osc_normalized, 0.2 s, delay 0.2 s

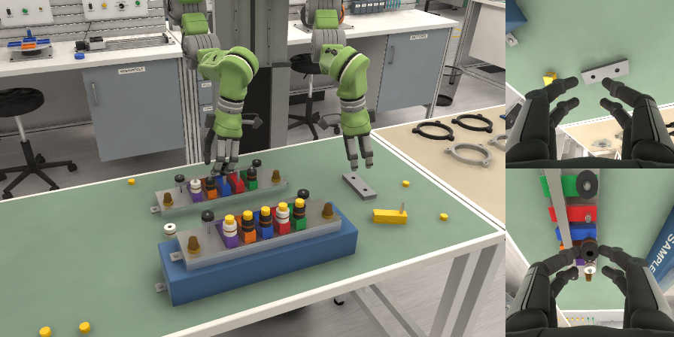R 443 -186 117, 4 -23 -97, 98 19 0, 24, tips 19 -19 146, 18 20 148, -18 27 147, -18 -27 147. L 479 178 114, 5 21 -98, -98 20 0, 34, tips 18 25 147, 18 -25 147, -18 -24 147, -18 25 147. Base. Camera 1384 -276 680, -84 16 -52, 19 98 0

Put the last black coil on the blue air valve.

[-0.001, 0.000, -0.048, 0.000, 0.000, 0.000, 0.86, 0.000, 0.000, 0.000, 0.000, 0.000, 0.000, 0.000, 0.000, 0.000, 0.000, 0.000, 0.000, 0.000, 0.000, 0.000, 0.000, 0.000, 0.000, 0.46, 0.000, 0.000, 0.000, 0.000, 0.000, 0.000, 0.000, 0.000, 0.000, 0.000, 0.000, 0.000, 0.000, 0.000, 0.000]
